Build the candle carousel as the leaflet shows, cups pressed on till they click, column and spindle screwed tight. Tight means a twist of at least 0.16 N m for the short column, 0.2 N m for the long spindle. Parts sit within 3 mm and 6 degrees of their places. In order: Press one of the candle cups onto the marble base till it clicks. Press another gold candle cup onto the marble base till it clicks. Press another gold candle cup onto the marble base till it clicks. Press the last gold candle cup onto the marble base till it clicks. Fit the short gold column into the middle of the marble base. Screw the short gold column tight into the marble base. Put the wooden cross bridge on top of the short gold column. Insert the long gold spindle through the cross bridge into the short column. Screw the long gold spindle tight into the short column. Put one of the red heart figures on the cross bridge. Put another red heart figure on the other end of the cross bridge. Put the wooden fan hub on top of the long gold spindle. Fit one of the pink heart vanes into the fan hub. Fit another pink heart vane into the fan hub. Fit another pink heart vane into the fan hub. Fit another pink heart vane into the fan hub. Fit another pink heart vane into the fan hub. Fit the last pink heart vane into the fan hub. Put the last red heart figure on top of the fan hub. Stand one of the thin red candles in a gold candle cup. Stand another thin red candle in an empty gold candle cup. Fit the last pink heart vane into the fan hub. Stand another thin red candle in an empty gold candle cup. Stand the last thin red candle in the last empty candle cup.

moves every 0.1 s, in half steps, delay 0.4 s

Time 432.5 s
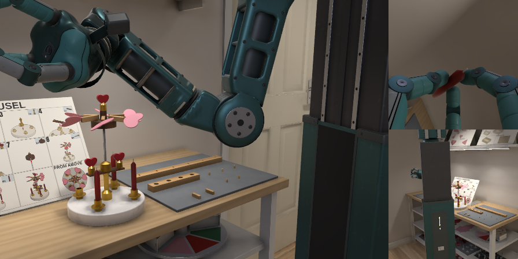C511 R445495334449491415437437545014t500485652i514508651m487507652e518525399

R485538538539496540500i497493498m505492496
R481546548546496545500i497493498m505492496
R479552552552494547500i496493497m505492496
R478554556556490546500i496493497m505492496
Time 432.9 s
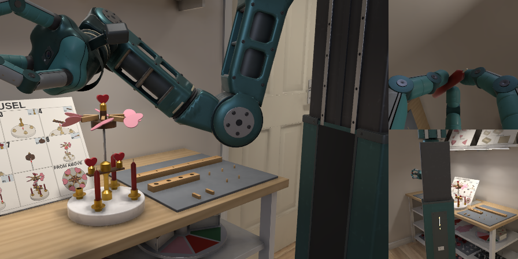C511 R444497336450493414442428539014t500485652i514508651m487507652e518525399

R478552558559488542500i496493497m505492496
R478552560561486539500i497493497m505492496
R478552560564484537500i497493498m505492497
R480552562564482533500i497493498m505492496
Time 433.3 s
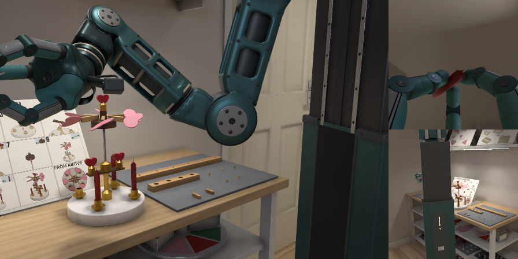C511 R441506345453504412466407514014t500485652i514508651m487507652e516524401

R479552566567482527500i497493498m505492496
R481552568568480519500i496493497m505492496
R482548570571480512500i496493497m505492496
R482546570572480506500i496493497m505492496
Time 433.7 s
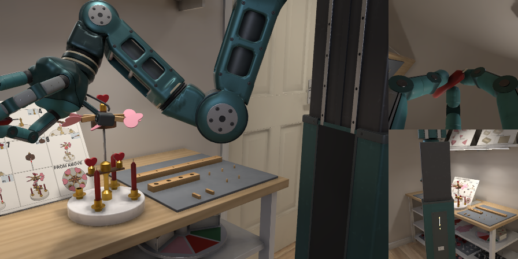C511 R435520359459533415499407464014t500485652i514508651m487507652e513524402

R484544573571480497500i497493497m505492496
R486540573572480493500i497493498m505492497
R488536573570478489500i497493498m505492497
R488534573569476485500i497493498m505492496
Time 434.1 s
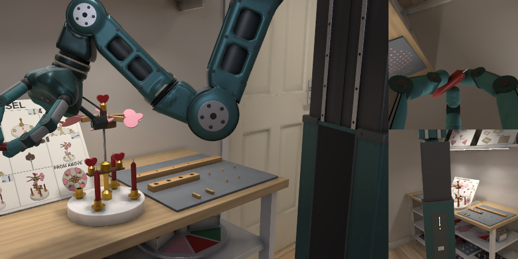C511 R432531375464566434518436426014t500485652i514508651m487507652e509522401

R488532571567474483500i496493497m505492496
R490530571567472479500i496493497m505492496
R491526569564470476500i496493497m505492496
R491524567560468472500i497493497m505492496
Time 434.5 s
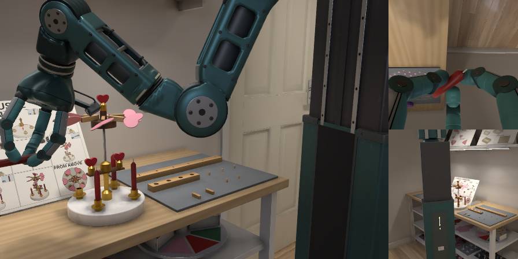C511 R429541392476592470530477407014t500485652i514508652m487507652e503520399

R493524566559466468500i497493498m505492496
R493524566555464465500i497493498m505492496
R493524566552464461500i497493498m505492496
R495522568548466456500i496493497m505492496
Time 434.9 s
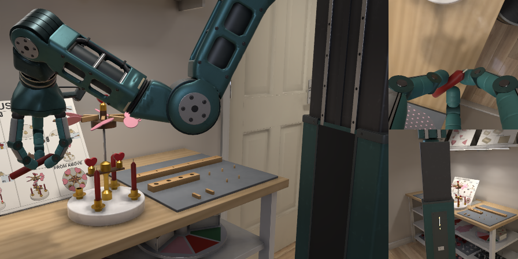C511 R427547409494599513548514413014t500485652i514508651m487507652e499519396

R495524568545466454500i496493497m505492496
R497524568541468451500i496493497m505492496
R499522566537472449500i497493497m505492496
R502518561531476452500i497493497m505492496
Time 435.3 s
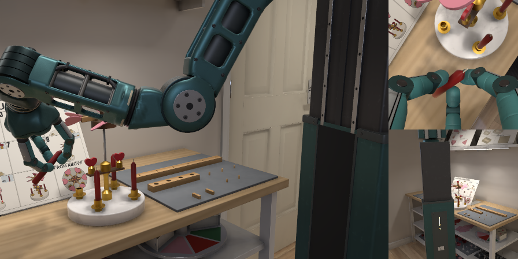C511 R427551424512585551573527438014t500485652i514508652m487507652e497518395

R501514551524480459500i497493498m505492496
R501510534516486472500i497493498m505492496
R500504516506494487500i497493498m505492496
Ri496493497m505492496
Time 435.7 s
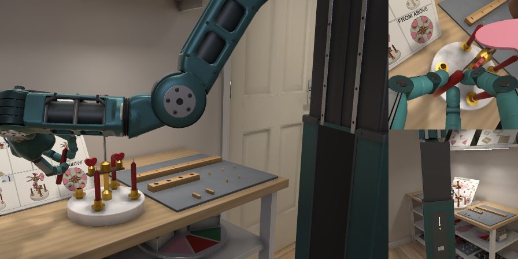C511 R426554437525562574590513459014t500485652i514508651m487507652e493516396

Ri496493497m505492496
Ri496493497m505492496
R499504496500498500500i497493497m505492496
R495514491500496500500i497493498m505492496
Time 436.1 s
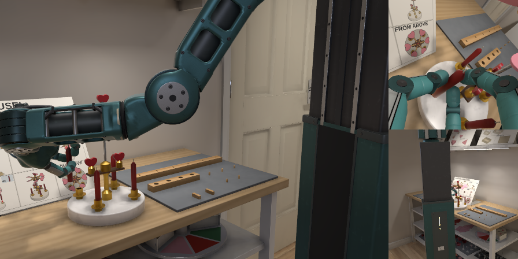C511 R426556446529546584595497469014t500485652i514508652m487507652e491515397

R496520485502496500500i497493498m505492496
R498522482i497493498m505492496
R502518484500500502500i496493497m505492496
R503510492498502502500i496493497m505492496
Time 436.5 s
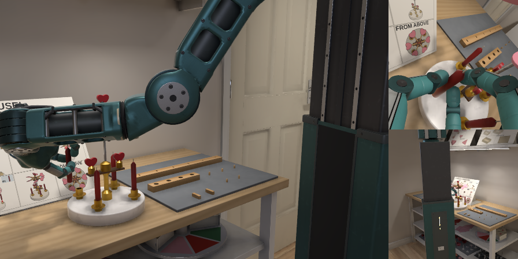C511 R426557445528546584595497470014t500485652i514508651m487507652e491515397

Ri496493497m505492496
Ri497493497m505492496
R500500500i497493497m505492496
R503502508i497493498m505492496
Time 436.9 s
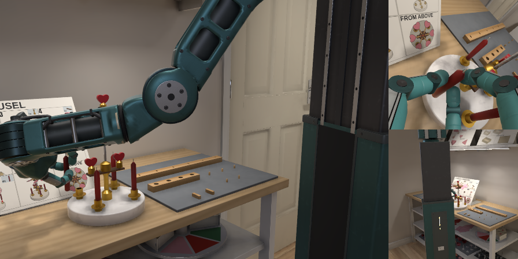C511 R426561442527546585596498471014t500485652i514508651m487507652e490514396

R508504527i497493498m505492496
R514504544i497493498m505492496
R515504552500500498500i496493497m505492496
R512502544i496493497m505492496
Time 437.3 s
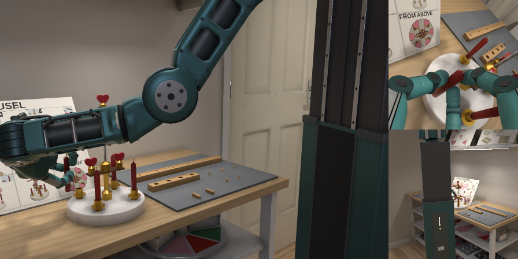C511 R426561442527547584596498470014t500485652i514508651m487507652e490514396

R507502521i496493497m505492496
R501500504i497493498m505492496
Ri497493498m505492496
Ri497493498m505492496
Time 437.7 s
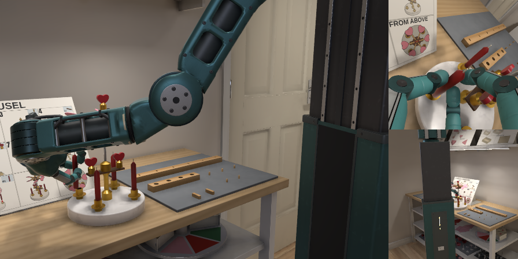C511 R428562450527547584595497470014t500485652i514508651m487507652e493516399

R500502500i496493497m505492496
R500508500i496493497m505492496
R500512500i496493497m505492496
R500514498i497493497m505492496
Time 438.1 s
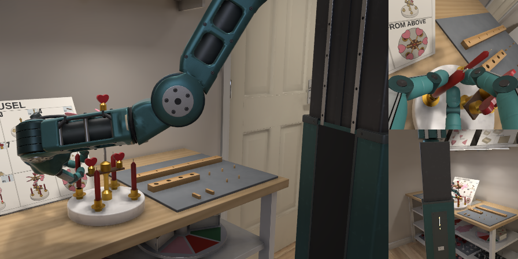C511 R429562452527546584596497470014t500485652i514508652m487507652e494516400

R500510498i497493497m505492496
Ri497493497m505492496
Ri497493498m505492496
R500500502498500500500i497493498m505492496
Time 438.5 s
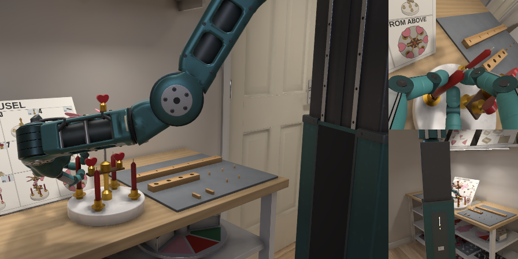C511 R429564452528546584595497470014t500485652i514508651m487507652e493516400

Ri497493498m505492496
Ri496493497m505492496
R500504498i496493497m505492496
R500514498i496493497m505492496
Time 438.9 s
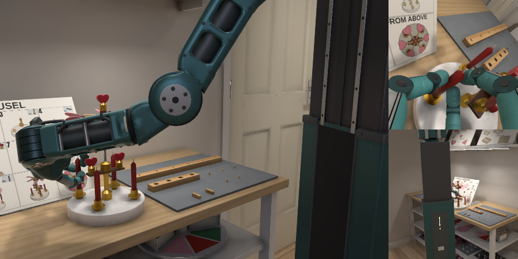C511 R429565452527546584595497470014t500485652i514508651m487507652e493516400

R500516500i497493497m505492496
R500510500i497493498m505492496
Ri497493498m505492496
Ri497493498m505492497
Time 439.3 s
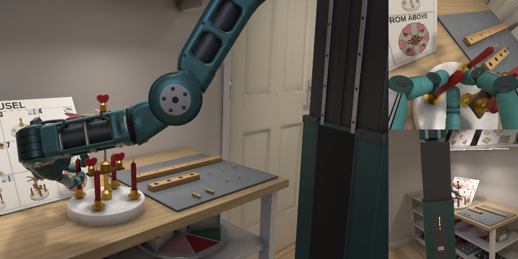C511 R429565452528547584595497470014t500485652i514508651m487507652e493516400

Ri496493497m505492496
Rt500506497i498496498m503495498
Rt500501500i500499500m500499500
Rt500499500i501501500m499501500
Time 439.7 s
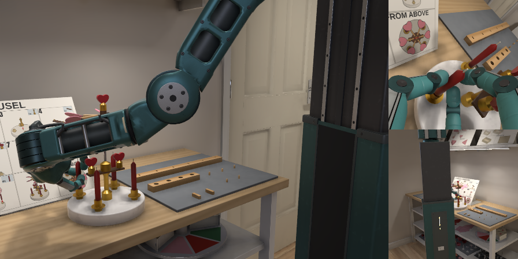C511 R429567452528547584595497470014t500485652i514508651m487507652e492515400

Rt500499500i501501500m498501500
Rt500498500i502501500m498501500
Rt500498499i502501500m497502500
Rt500497499i502501500m496502500
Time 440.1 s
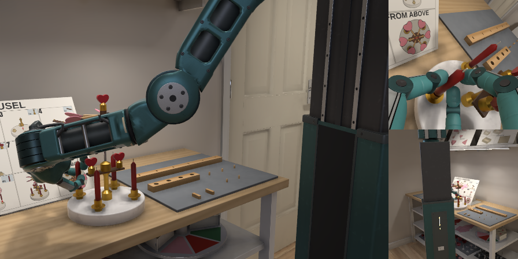C511 R429567452527547584596497471016t500484652i515509652m487507652e492515400

hold
Rt500498500
Rt500499501i501501501m498501501
Rt500499501
hold
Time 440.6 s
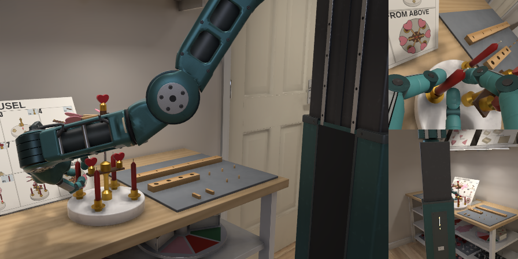C511 R429567452528547584595497471022t500481652i517510652m484509652e492515400

R497498492
R490500470
R481498449
R470492437
R466484441
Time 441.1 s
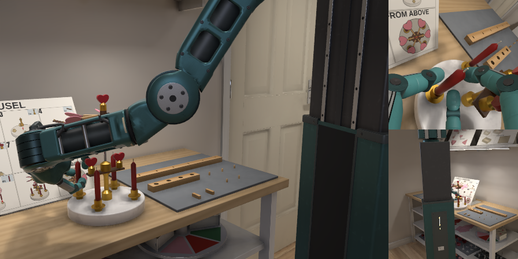C511 R429567452528547584595497470027t500478653i519511652m482511652e492515400

R464474455
R471474474
R485486490
R496496497
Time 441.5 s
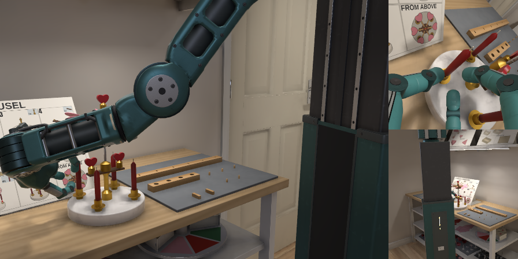C511 R426566443527547584596497471027t500478653i519511653m481511652e487512396

hold
hold
Rt500495500i504502500m496503500
Rt500490500i509505500m491505500
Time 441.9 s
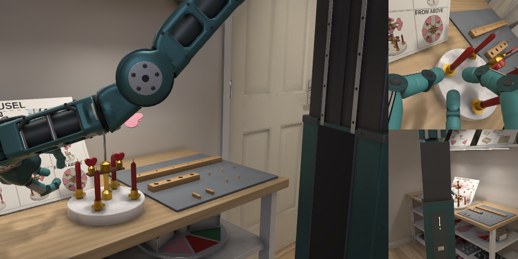C511 R420562437528547584595497470027t500478653i519511653m481511652e480507393

R500502500t500485500i513508500m487508500
Rt500483500i515509500m484509500
hold
hold
hold
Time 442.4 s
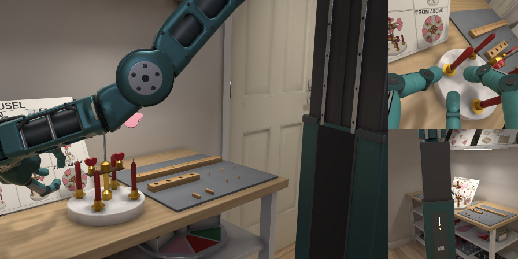C511 R420562437528547584595497470031t500476653i520512653m480512652e480507393

hold
hold
hold
hold
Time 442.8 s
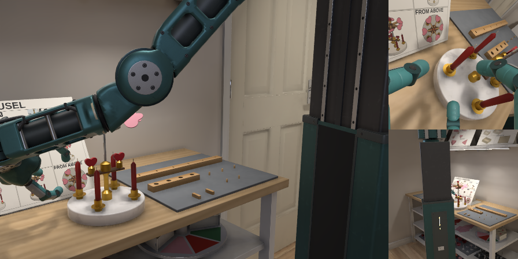C511 R420562437528547584595497470068t500457653i536521653m463521653e480506393

hold
hold
hold
hold
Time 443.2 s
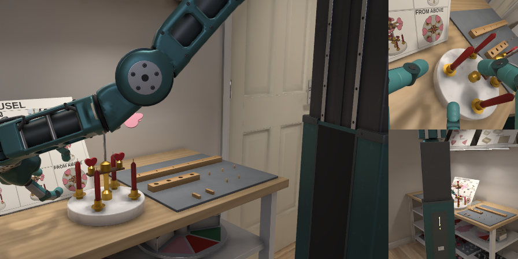C511 R420562437528547584595497470070t500457653i537521653m462522653e480506393

hold
hold
hold
hold
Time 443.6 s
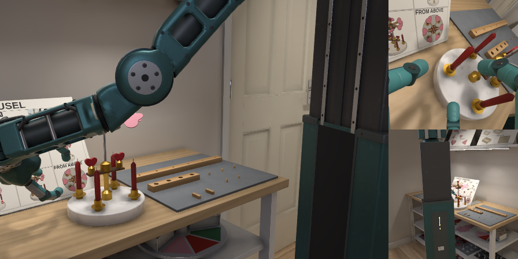C511 R420562437528547584595497470070t500457653i537521653m462522653e480506393

done
